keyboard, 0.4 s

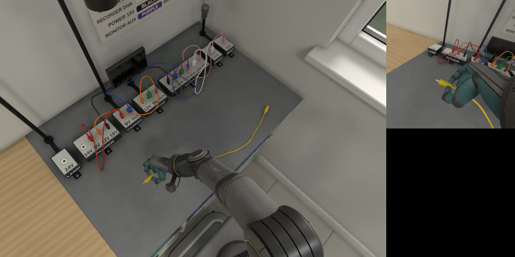R -100 767 203, -38 85 -35, -67 0 74, 2, tips 15 28 90, 15 47 92, 5 37 54. Base. Camera 1655, 4 90 44, 100 -5 0

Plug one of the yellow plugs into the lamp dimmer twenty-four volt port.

> a38 r32 w7 i9 q8 j1 x2 thumb 2 13 -10 index 3 -12 -12 middle 0 0 -1
